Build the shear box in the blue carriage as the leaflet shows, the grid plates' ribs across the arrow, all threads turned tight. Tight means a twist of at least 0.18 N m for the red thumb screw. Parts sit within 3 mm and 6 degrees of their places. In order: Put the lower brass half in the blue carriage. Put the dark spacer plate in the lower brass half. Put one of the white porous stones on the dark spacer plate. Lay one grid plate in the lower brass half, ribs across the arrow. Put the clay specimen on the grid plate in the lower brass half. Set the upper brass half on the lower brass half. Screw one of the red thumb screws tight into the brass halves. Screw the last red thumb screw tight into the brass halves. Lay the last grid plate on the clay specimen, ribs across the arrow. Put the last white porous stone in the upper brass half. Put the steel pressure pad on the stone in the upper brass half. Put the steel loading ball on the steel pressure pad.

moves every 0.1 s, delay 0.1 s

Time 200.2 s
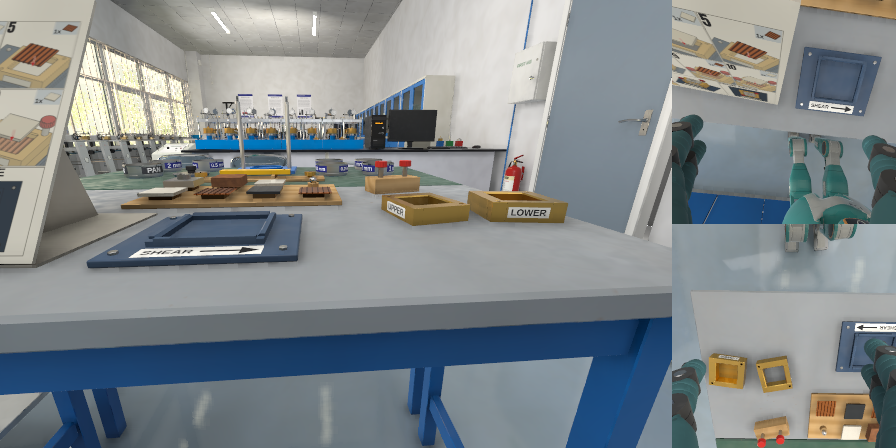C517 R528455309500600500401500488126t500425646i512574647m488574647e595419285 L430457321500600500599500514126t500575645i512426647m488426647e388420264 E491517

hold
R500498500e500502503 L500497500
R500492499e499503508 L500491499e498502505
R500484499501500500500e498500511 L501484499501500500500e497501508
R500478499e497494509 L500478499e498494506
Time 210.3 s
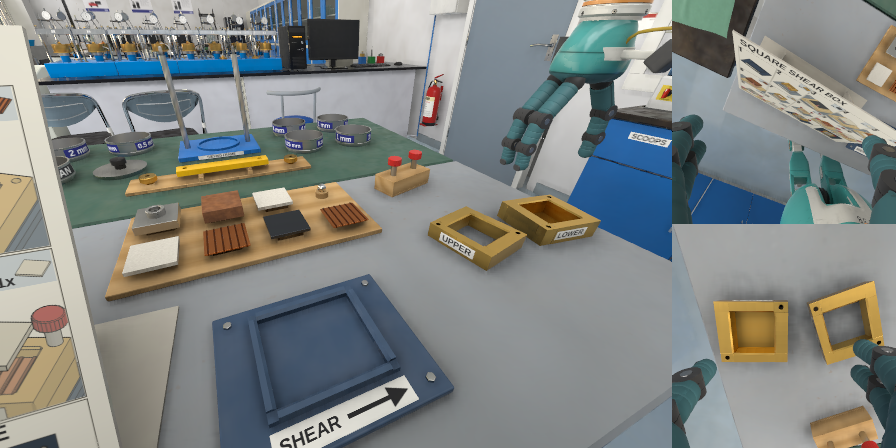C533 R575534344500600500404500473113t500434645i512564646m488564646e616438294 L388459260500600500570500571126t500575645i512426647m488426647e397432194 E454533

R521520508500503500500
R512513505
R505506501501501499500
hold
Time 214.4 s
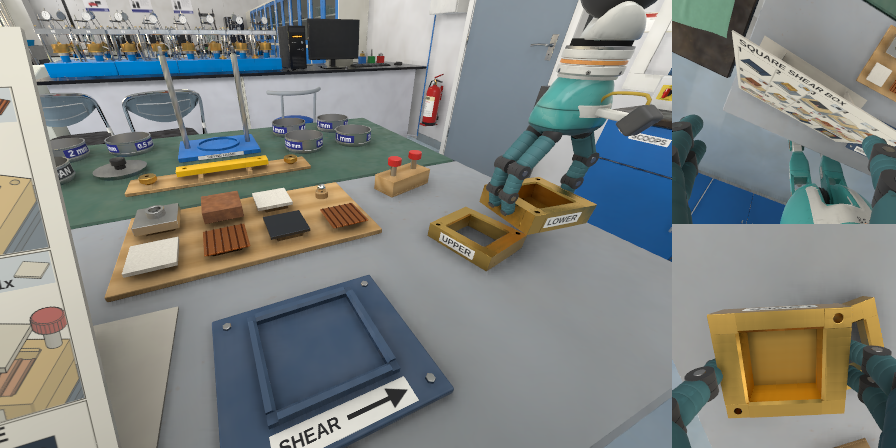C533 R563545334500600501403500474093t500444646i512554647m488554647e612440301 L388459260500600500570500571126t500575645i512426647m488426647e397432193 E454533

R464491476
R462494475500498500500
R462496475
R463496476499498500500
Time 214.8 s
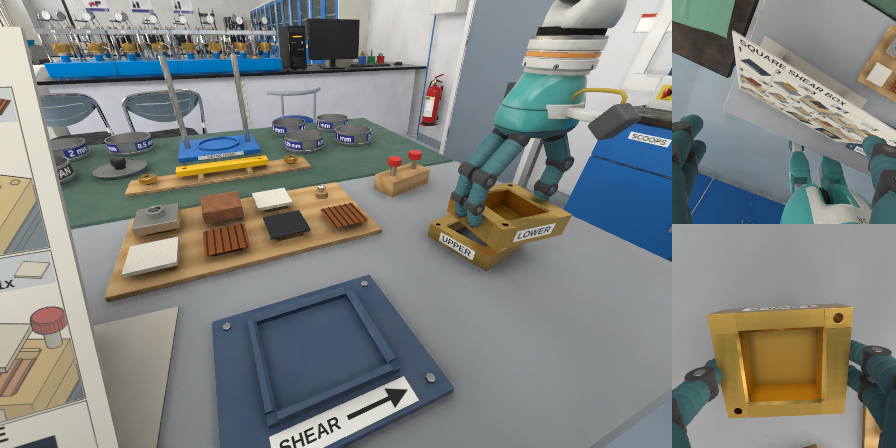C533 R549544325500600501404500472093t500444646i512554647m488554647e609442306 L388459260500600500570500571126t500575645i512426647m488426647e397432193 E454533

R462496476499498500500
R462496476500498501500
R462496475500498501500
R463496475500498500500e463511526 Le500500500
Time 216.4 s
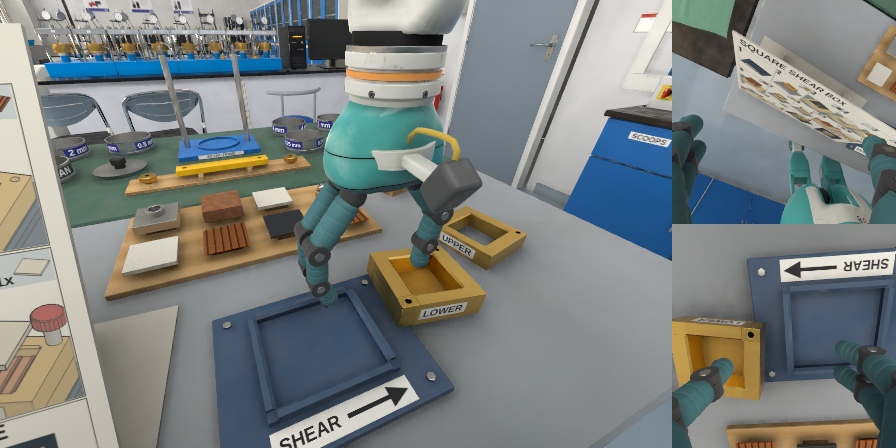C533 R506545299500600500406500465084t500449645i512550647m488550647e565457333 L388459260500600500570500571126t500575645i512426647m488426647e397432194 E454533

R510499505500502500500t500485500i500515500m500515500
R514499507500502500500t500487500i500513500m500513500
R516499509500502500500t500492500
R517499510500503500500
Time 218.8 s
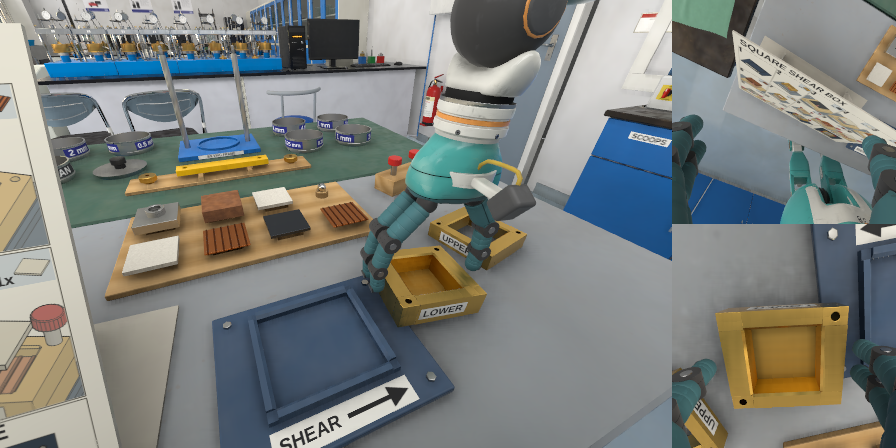C533 R523556310492600497403491476113t500434646i512564647m488564647e588456325 L388459260500600500570500571126t500575645i512426647m488426647e397432194 E454533

R499505500
hold
hold
hold
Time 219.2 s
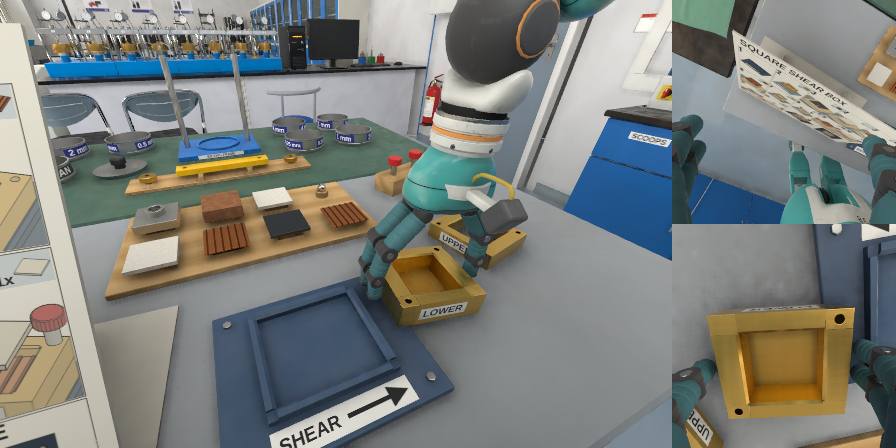C533 R522557310492600497403491476113t500434646i512564647m488564647e587457326 L388459260500600500570500571126t500575645i512426647m488426647e397431194 E454533

Rt500509500i500492500m500492500
Rt500513500i500489500m500488500
Ri500489500m500489500
Rt500507500i500496500m500496500
Rt500501501i500496500m500496500
Rt500516502i500485501m500484501
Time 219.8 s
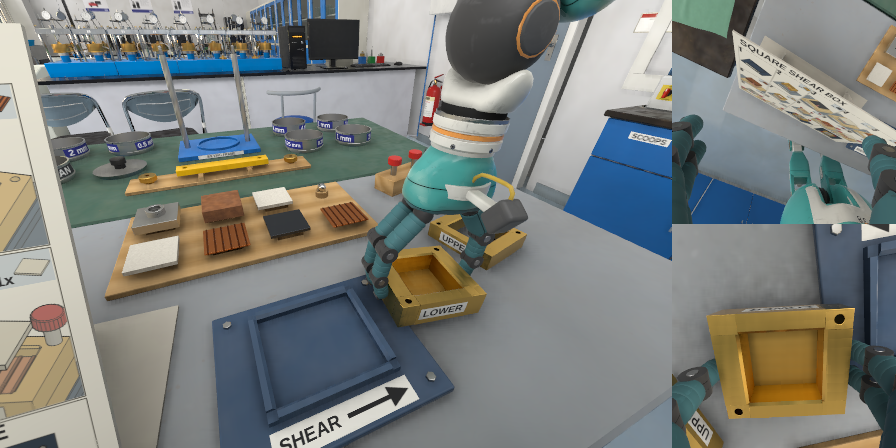C533 R522557310492600497403491476096t500443645i512556647m488556647e587457326 L388459260500600500570500571126t500575645i512426647m488426647e397432194 E454533

Rt500531500i500473500m500473500
Rt500536497i500471499m500471499
R501501500t500538496i500469498m500468498
Rt500539495
Rt500538495
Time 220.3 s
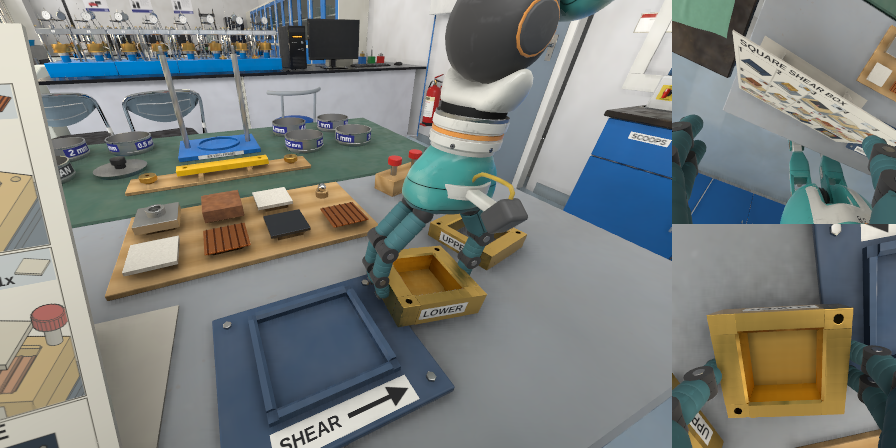C533 R522557310492600497403492476093t500444646i512554647m488554647e587457326 L388459260500600500570500571126t500575645i512426647m488426647e397432194 E454533

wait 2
R501499500
R501497500
R500494500
R500489500501500498500
R498484500502500497500
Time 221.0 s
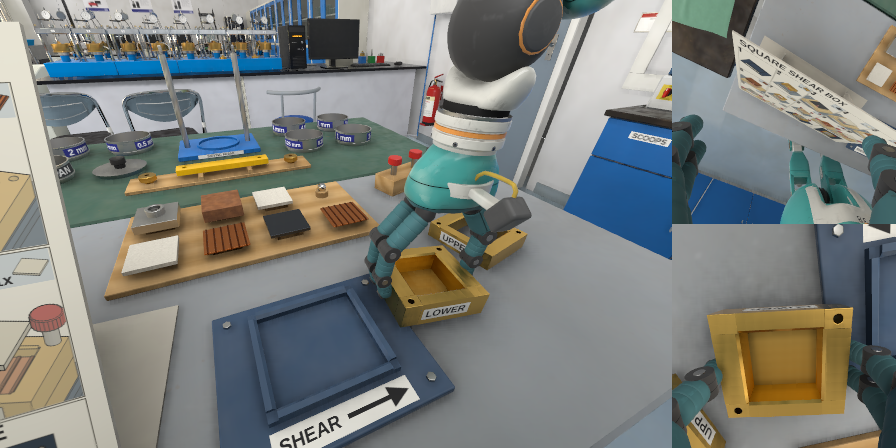C533 R523557310493600497403492476093t500444646i512554647m488554647e588456326 L388458260500600500570500571126t500575645i512426647m488426647e397431193 E454533

R498483499503500496500
R498481499502500496500
R499485499501500497500
R499490500
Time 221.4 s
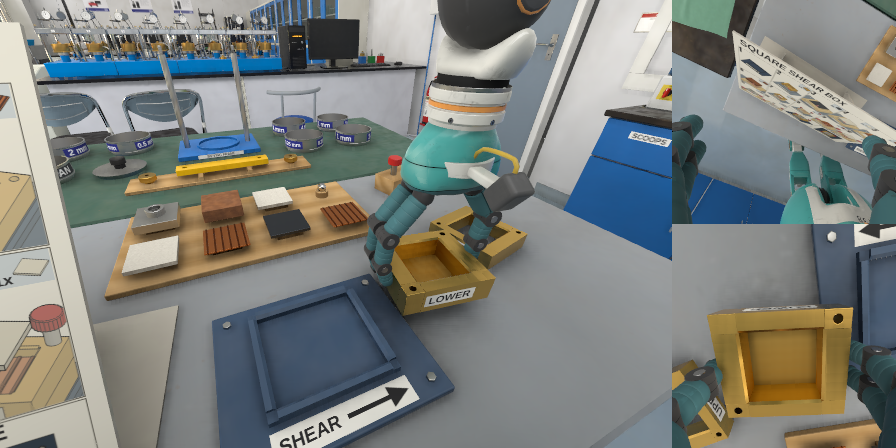C533 R522550310499600500403499476093t500444646i512554647m488554647e586455326 L388458260500600500570500571126t500575645i512426647m488426647e397431193 E454533

hold
R500496500
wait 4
R500497499
hold
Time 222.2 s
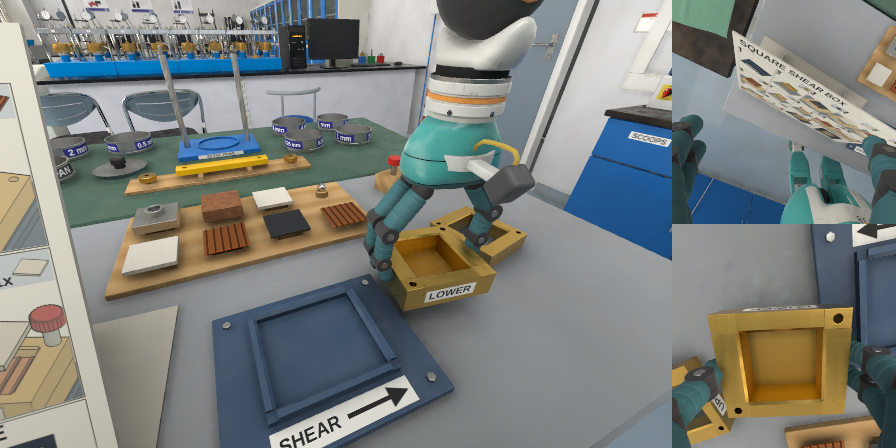C533 R523550310499600500403499476093t500444646i512554647m488554647e586455326 L388458260500600500570500571126t500575645i512426647m488426647e397431193 E454533

hold
hold
R495495496e493497502
R489494492500499499500
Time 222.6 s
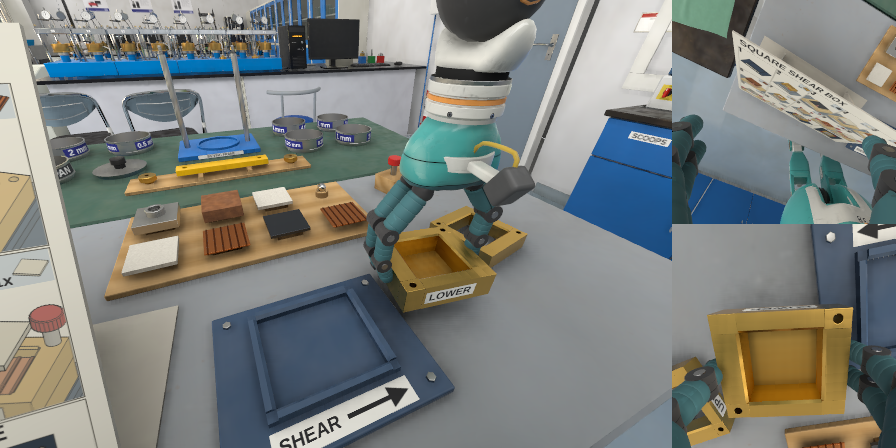C533 R522550309499600500403499476093t500444646i512554647m488554647e585454327 L388458260500600500570500571126t500575645i512426647m488426647e397431193 E454533

R480493487500497499500
R474492482501496500500
R469492479501496500500
R467492477500495500500
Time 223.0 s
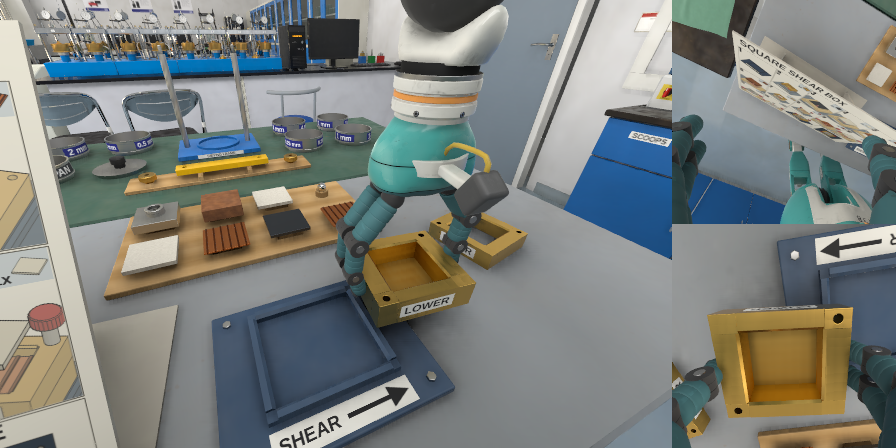C533 R511549303500600501404500471093t500444646i512554647m488554647e572458332 L388458260500600500570500571126t500575645i512426647m488426647e397431193 E454533

R465492477500495500500
R467492478500496500500
R471494481500496500500e460505501
R477498485500497500500e467504499
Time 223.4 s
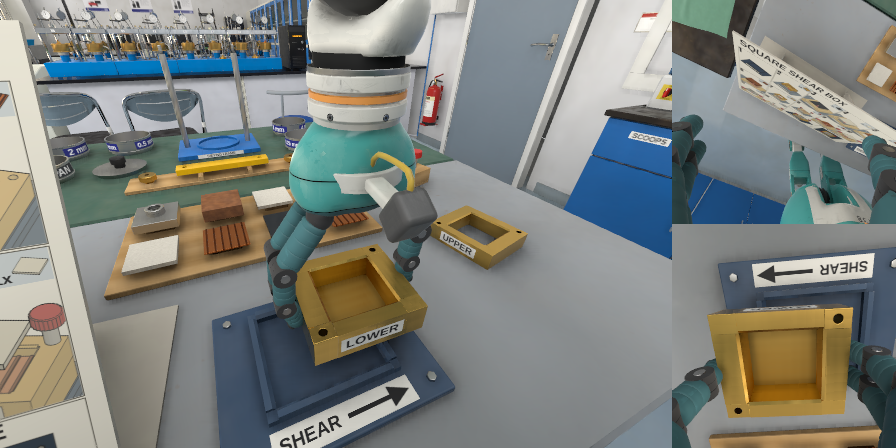C533 R498547295500600500406500466093t500444646i512554647m488554647e557461334 L388458260500600500570500571126t500575645i512426647m488426647e397431193 E454533

R486500490500498500500e479504499
R494501495e490503499
Re498500499
hold
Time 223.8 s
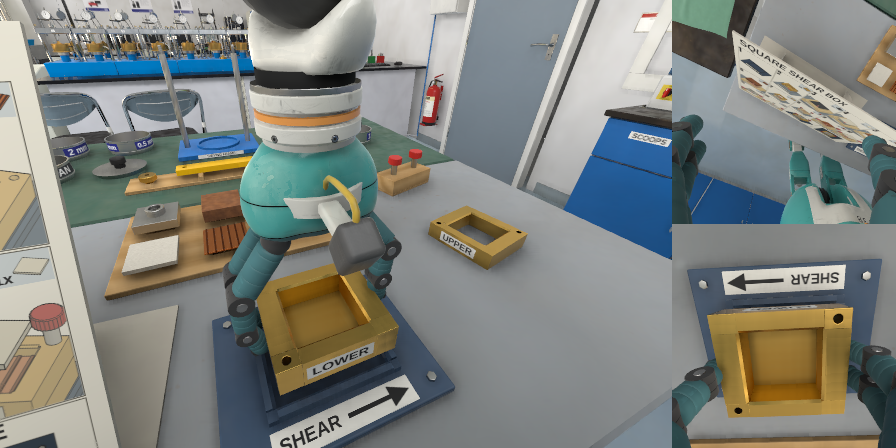C533 R493549291500600501407501463093t500444646i512554647m488554647e547464335 L388458260500600500570500571126t500575645i512426647m488426647e397431193 E454533

hold
hold
hold
hold
hold
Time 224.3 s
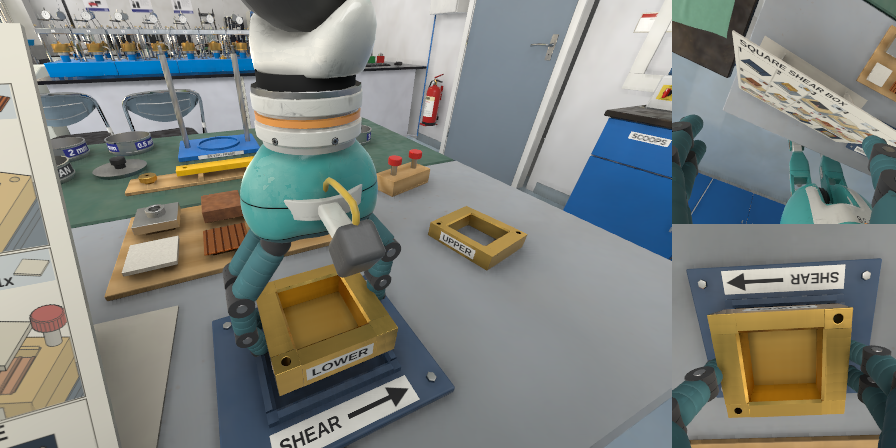C533 R493549291500600500407500463093t500444646i512554647m488554647e547464335 L388459260500600500570500571126t500575645i512426647m488426647e397432193 E454533

R500495500
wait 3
R499499500
R498504500
R498508500
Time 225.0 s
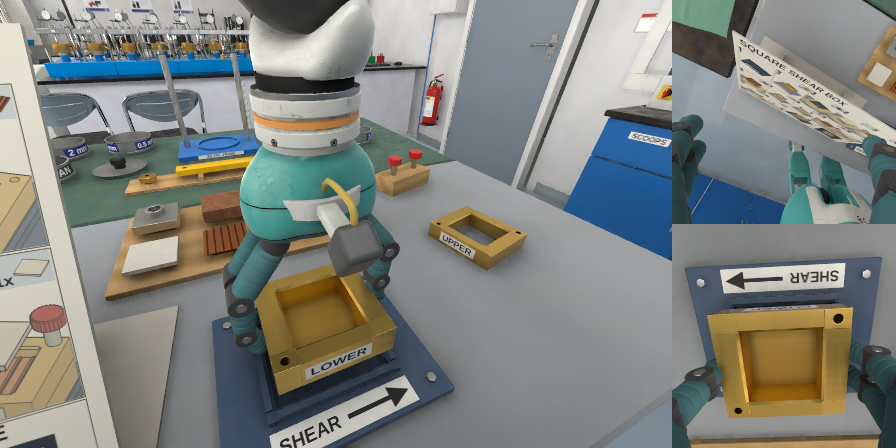C533 R493550291500600500407500463093t500444646i512554647m488554647e547464335 L388459260500600500570500571126t500575645i512426647m488426647e397431193 E454533

R497508500
R498506500
R499504499
R500502499
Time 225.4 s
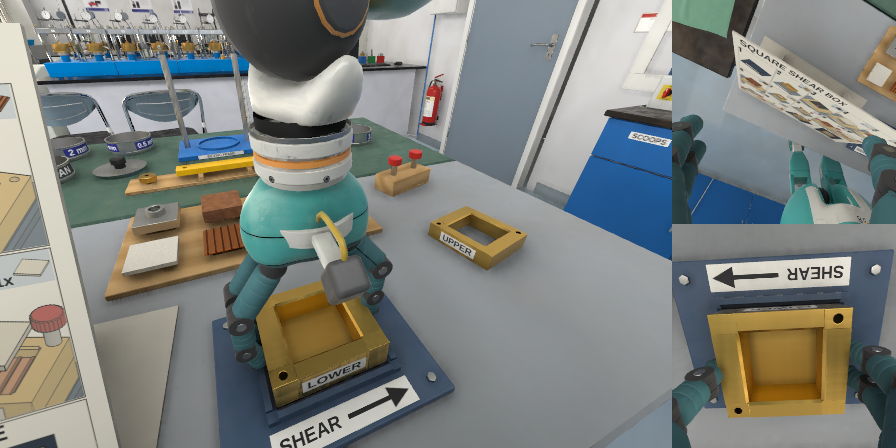C533 R492555292500600500407501463093t500444646i512554647m488554647e546468335 L388459260500600500570500571126t500575645i512426647m488426647e397431193 E454533

R500500500
hold
hold
R500501499t500528499i500476499m500476499
Rt500510501i500492501m500492501
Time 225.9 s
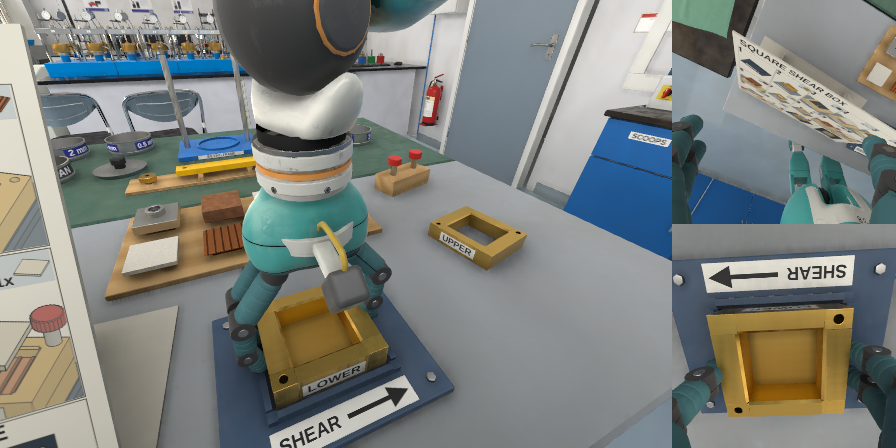C533 R492556292500600500407500463093t500444646i512554647m488554647e546469335 L388459260500600500570500571126t500575645i512426647m488426647e397432193 E454533

Rt500499500i500501500m500501500
Rt500498500i500503500m500503500
Rt500498500i500504500m500504500
Rt500497500i500504500m500504500
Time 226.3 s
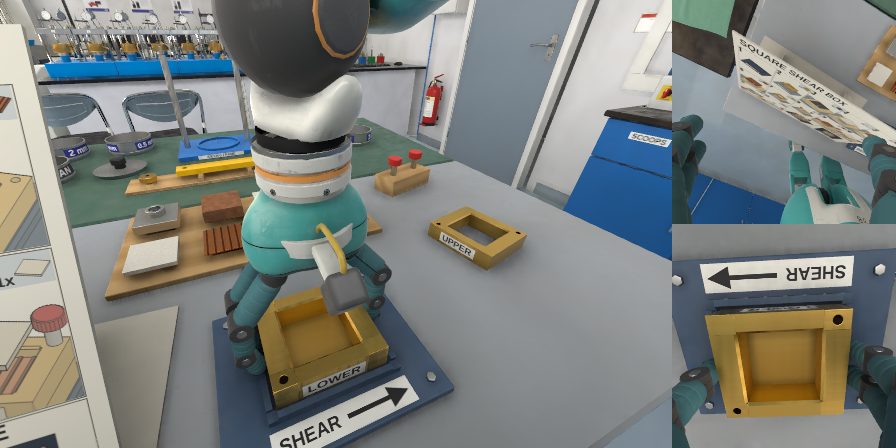C533 R492557291500600500407500463099t500440646i512557647m488557647e546469335 L388459260500600500570500571126t500575645i512426647m488426647e397432194 E454533

Rt500493500i500507500m500507500
Rt500495500i500505500m500505500
Rt500498500
hold
R500499501
R500495502
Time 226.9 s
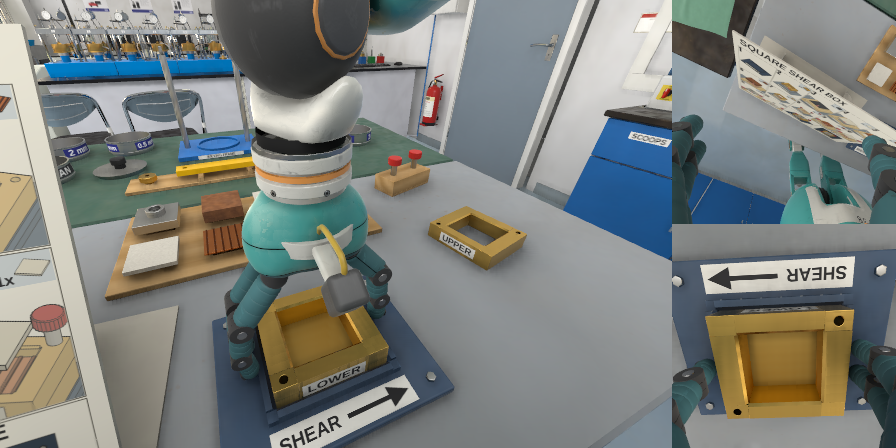C533 R492557291500600500407500463110t500435646i512563647m488563647e545469335 L388459260500600500570500571126t500575645i512426647m488426647e397432194 E454533

R499490504t500506500i500497500m500497500
R497483511t500513500i500489500m500489500
R494478519e509479500
R492477528499500500500t500508500i500489500m500489500
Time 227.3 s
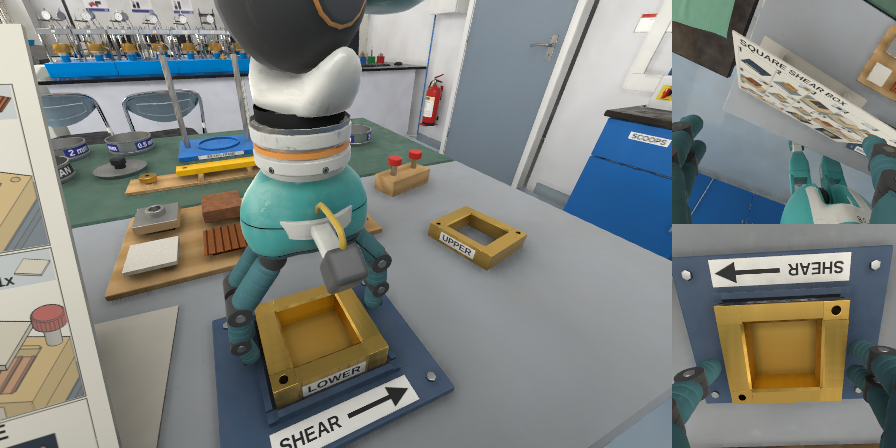C533 R491551295500600500407500463096t500443646i512557647m488557647e548464335 L388459260500600500570500571126t500575645i512426647m488426647e397431194 E454533

R490480534t500504500i500489500m500489500
R489487538t500503500i500490500m500490500
R488492541t500505500i500496500m500496500
R488497543t500507500i500496500m500496500
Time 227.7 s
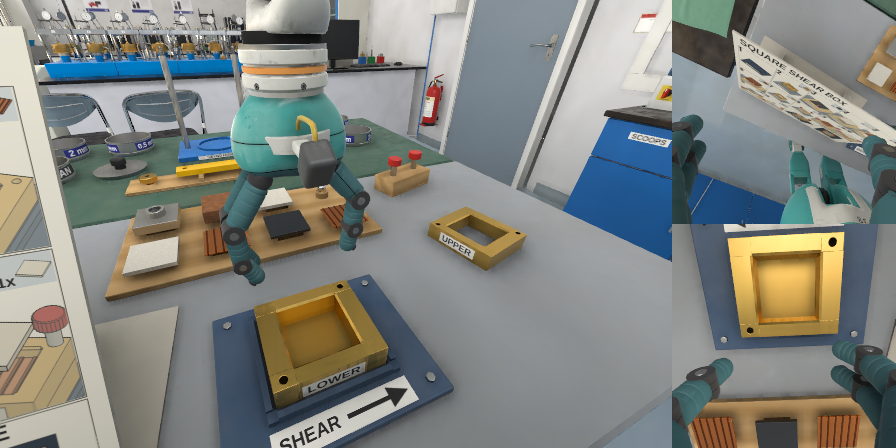C533 R487545308500600500407500463080t500449646i512546647m488546647e552459334 L388459260500600500570500571126t500575645i512426647m488426647e397432194 E454533

R487499543t500501500i500497499m500497499
R487502543t500511500i500487499m500487499
R488504542t500502500i500499500m500499500
R489507539i500499500m500499500e491504500
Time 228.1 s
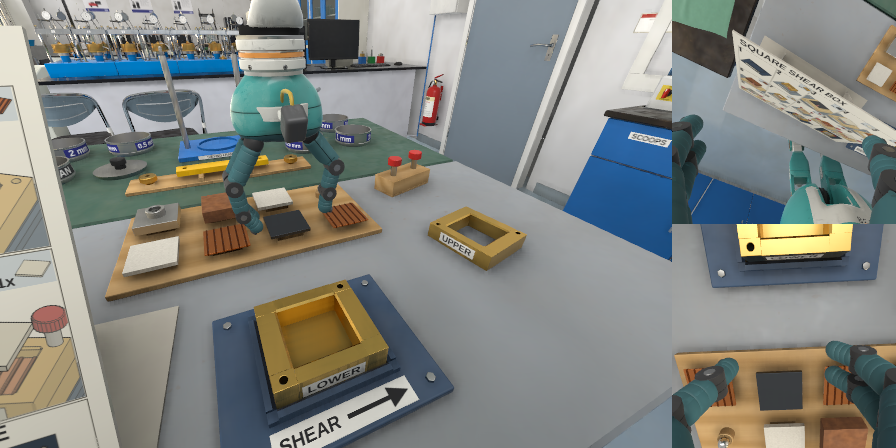C533 R483544327500600500407500463069t500454646i512540646m488540646e552460335 L388459260500600500570500571126t500575645i512426647m488426647e397432194 E454533

R490509533t500499499i500505500m500505500e489505500
R493509523i500503500e492506500
R497507512e495505500
R499503505
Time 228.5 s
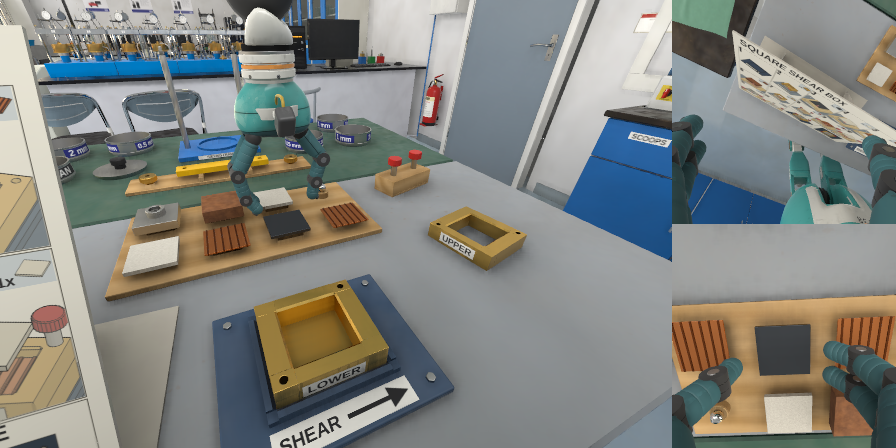C533 R479548342501600500407500463067t500457645i512541646m488541646e548463335 L388459260500600500570500571126t500575645i512426647m488426647e397432193 E454533

R500501501
hold
hold
R500506500
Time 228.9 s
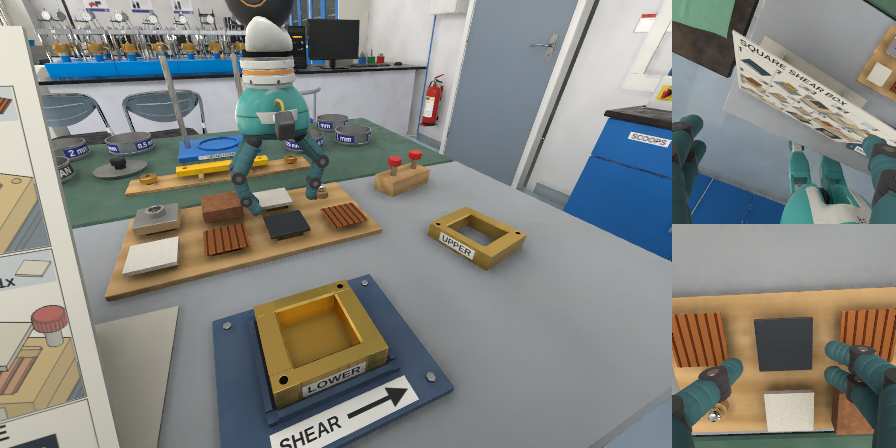C533 R479549343500600500407500463067t500457645i512541647m488541646e548463335 L388459260500600500570500571126t500575645i512426647m488426647e397432193 E454533

R500513500
R500520499500501500500
R500522499500501501500
R500517500
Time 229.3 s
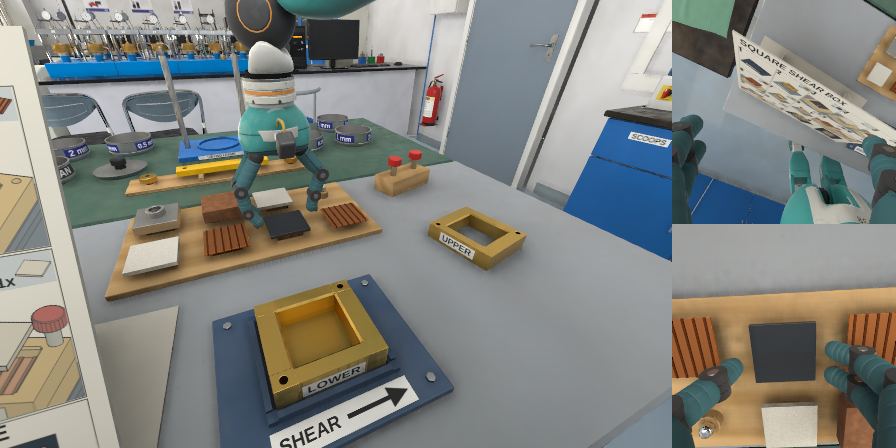C533 R479555342500600500407500464067t500457645i512541647m488541646e547466335 L388459260500600500570500571126t500575645i512426647m488426647e397432194 E454533

R500509501
R500503500
hold
hold
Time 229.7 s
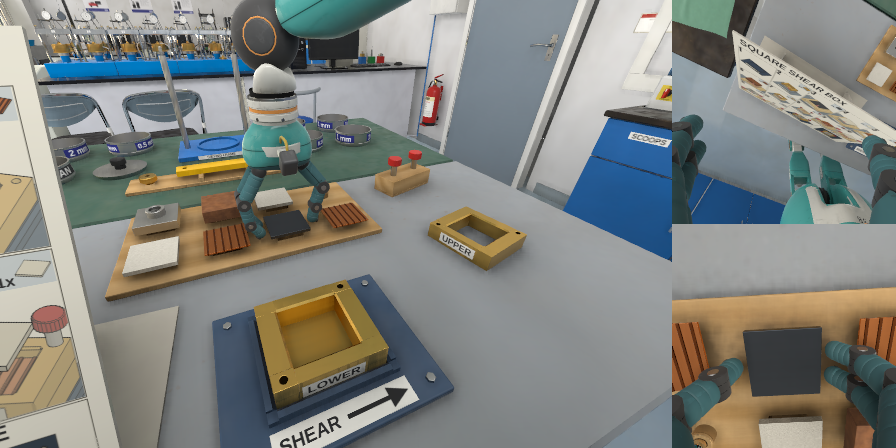C533 R479559342500600500407500464067t500457645i512541647m488541646e546469335 L388459260500600500570500571126t500575645i512426647m488426647e397432194 E454533

Rt500505500i500496500m500496500
Ri500495500m500495500
R500500500t500505500i500495500
Rt500505500i500495500m500495500
Rt500502500i500499500m500499500
Rt500505500i500496500m500496500
